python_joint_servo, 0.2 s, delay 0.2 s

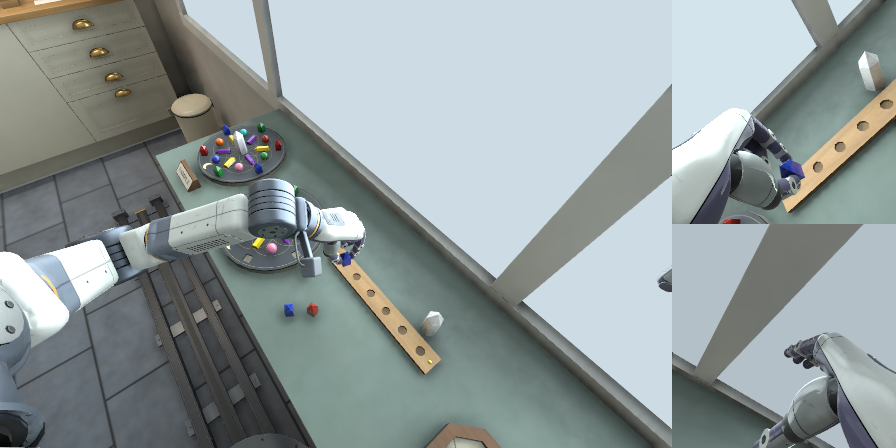R joints 93 20 -65 84 58 -97 54, 641 -62 395, 0 0 -100, 100 0 0, 96, tips 15 -12 123, 21 106 124, 4 106 125, -13 107 122, -28 104 102. L joints 6 46 -12 127 35 -75 24, 480 260 106, 7 -2 -100, -98 20 -7, 6, tips 15 -31 125, 16 -59 126, 7 -44 66, -10 -41 59, -22 -40 54. Torso joints 719. Camera 276 11 632, 35 49 -79, 81 -59 -1
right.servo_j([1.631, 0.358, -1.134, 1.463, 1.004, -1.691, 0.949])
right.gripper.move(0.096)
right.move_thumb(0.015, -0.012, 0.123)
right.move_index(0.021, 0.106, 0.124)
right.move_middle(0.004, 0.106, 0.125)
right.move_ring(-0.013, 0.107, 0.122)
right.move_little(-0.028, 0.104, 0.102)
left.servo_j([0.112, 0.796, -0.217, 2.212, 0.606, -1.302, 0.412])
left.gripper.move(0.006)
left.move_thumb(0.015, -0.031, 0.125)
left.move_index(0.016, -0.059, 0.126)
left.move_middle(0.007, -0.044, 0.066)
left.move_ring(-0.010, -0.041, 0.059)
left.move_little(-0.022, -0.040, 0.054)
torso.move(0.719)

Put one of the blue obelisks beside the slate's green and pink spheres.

right.servo_j([1.631, 0.358, -1.134, 1.462, 1.004, -1.691, 0.947])
left.servo_j([-0.340, 0.902, 0.105, 2.203, 0.605, -1.053, 0.442])
left.gripper.move(0.000)
left.move_thumb(0.016, -0.038, 0.123)
left.move_index(0.017, -0.051, 0.124)
left.move_little(-0.021, -0.040, 0.055)
